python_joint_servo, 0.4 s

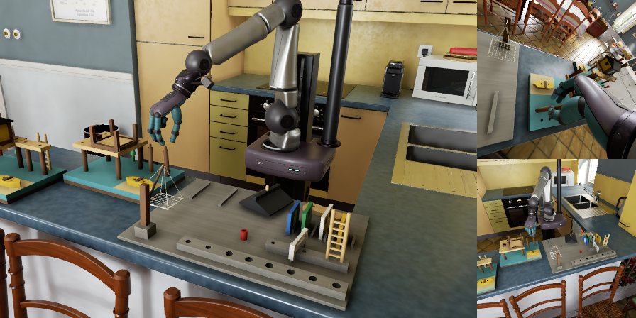R joints 50 1 18 114 1 28 -2, 442 -217 142, 0 0 -100, 86 -51 0, 19, tips 15 30 124, 23 64 126, 6 64 125, -10 40 66, -21 39 60. Torso joints 642. Base. Camera 1315 393 496, -85 -37 -36, -41 91 3
arm.servo_j([0.866, 0.025, 0.310, 1.986, 0.023, 0.484, -0.038])
arm.gripper.move(0.019)
arm.move_thumb(0.015, 0.030, 0.124)
arm.move_index(0.023, 0.064, 0.126)
arm.move_middle(0.006, 0.064, 0.125)
arm.move_ring(-0.010, 0.040, 0.066)
arm.move_little(-0.021, 0.039, 0.060)
torso.move(0.642)
base.move(0.000, 0.000, 0.000)

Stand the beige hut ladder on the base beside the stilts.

arm.servo_j([0.872, 0.048, 0.300, 2.030, 0.036, 0.417, -0.066])
arm.gripper.move(0.013)
arm.move_thumb(0.015, 0.036, 0.124)
arm.move_index(0.023, 0.058, 0.126)
arm.move_middle(0.006, 0.060, 0.126)
